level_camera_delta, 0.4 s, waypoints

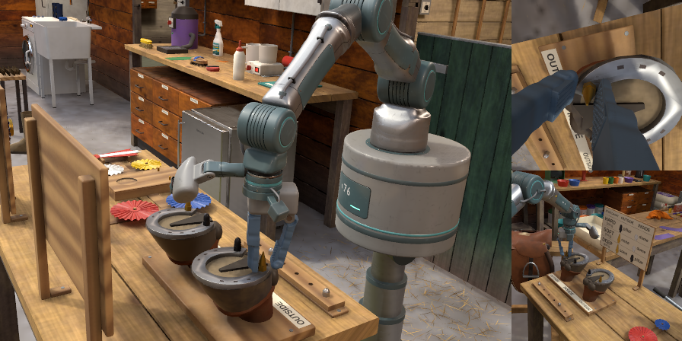R 30 487 883, -1 100 0, -100 0 -7, 22. Base. Camera 622, 2 34 94, 100 -5 0

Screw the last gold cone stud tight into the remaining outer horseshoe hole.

R500499496500453499500 B500500500
